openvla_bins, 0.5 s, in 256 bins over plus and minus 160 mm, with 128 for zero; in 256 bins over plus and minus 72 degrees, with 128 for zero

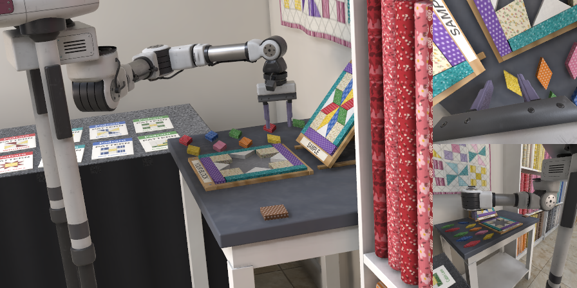R 184 -61 2117, 9 96 27, -100 9 3, 52. Base. Camera 619, -9 -96 -28

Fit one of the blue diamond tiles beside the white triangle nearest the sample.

188 121 178 129 142 132 121 128 128 128
